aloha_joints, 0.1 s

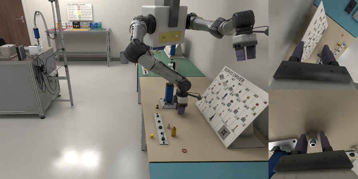R joints 76 39 -116 95 73 -57 4, 481 -222 26, 0 0 -100, 86 -50 0, 40. L joints 87 -14 -54 35 44 -90 32, 713 -75 388, 36 -3 -93, -13 -99 -2, 55. Torso joints 433. Base. Camera 1199 -976 633, -78 47 -42, 51 86 0
[1.513, -0.236, -0.935, 0.608, 0.769, -1.575, 0.564, 0.59, 1.325, 0.684, -2.023, 1.665, 1.282, -1.001, 0.066, 0.42, 0.433, 0.000, 0.000, 0.000]

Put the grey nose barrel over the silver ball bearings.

[1.513, -0.236, -0.935, 0.608, 0.769, -1.575, 0.564, 0.59, 1.325, 0.684, -2.023, 1.666, 1.282, -1.001, 0.066, 0.00, 0.433, 0.000, 0.000, 0.000]
